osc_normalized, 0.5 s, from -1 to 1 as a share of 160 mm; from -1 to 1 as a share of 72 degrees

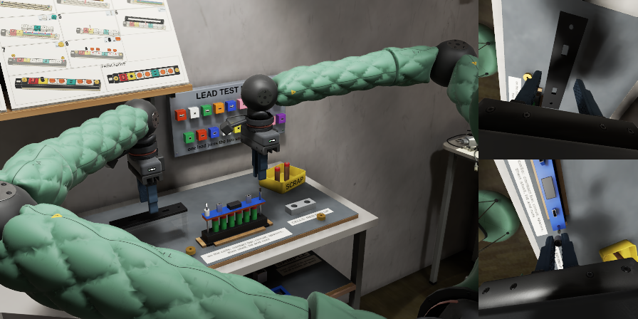R 733 -94 165, 0 0 -100, 98 -18 0, 12. L 833 172 139, 0 0 -100, 98 -18 0, 55. Camera -71 626 656, 72 -58 -39, -64 -77 -3

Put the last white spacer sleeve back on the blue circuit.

[0.005, 0.003, 0.001, 0.000, 0.000, 0.001, 0.83, 0.006, 0.017, -0.004, 0.000, 0.000, 0.001, 0.00]
